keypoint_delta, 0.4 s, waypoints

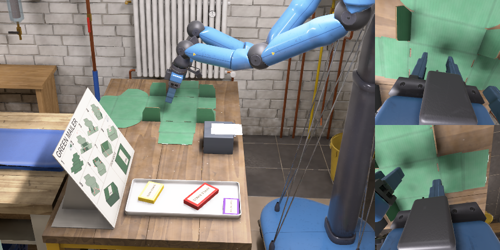R -23 901 1962, -26 97 1, 6 1 100, 0. L -75 935 1831, -30 95 1, 6 0 100, 49. Base. Camera 1008, 0 51 86, 100 0 0

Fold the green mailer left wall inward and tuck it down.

R624509489499500495500500504 L528530505517505540512505457 B500500500
